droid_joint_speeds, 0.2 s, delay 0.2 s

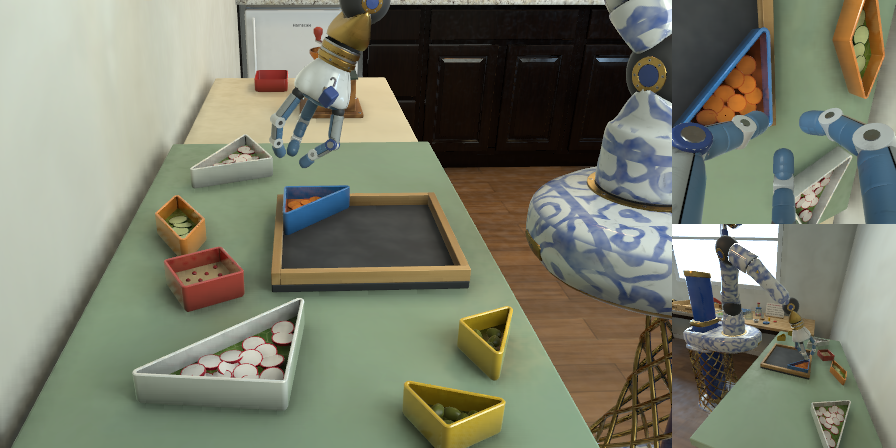R joints 61 35 51 112 -39 24 42, 562 -135 118, 43 5 -90, 79 -50 34, 30, tips 0 -23 147, 20 11 146, -20 11 147. Torso joints 531. Base. Camera 553 842 459, -5 -90 -43, -100 6 1

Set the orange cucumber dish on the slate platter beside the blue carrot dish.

[-0.62, 0.24, -0.62, -0.72, 0.93, 0.32, -1.68, 0.79, 0.000, 0.000, 0.000, 0.000, 0.000, 0.000, 0.000, 0.000, 0.000, -0.004, 0.000, 0.000, 0.00]
